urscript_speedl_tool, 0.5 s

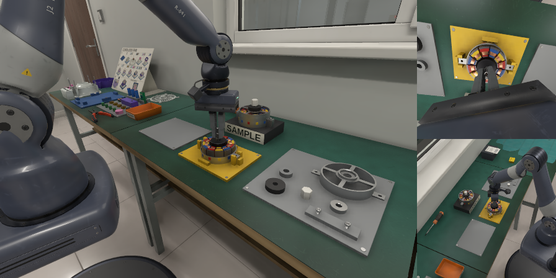R 13 264 555, 1 100 0, -94 0 34, 9. Base. Camera 343, -2 45 89, 100 6 0

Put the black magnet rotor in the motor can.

speedl(in_tool([0.000, 0.001, 0.018, 0.00, 0.00, 0.00]), a=5)
rq_move(255)
set_base([0.000, 0.000, 0.000])
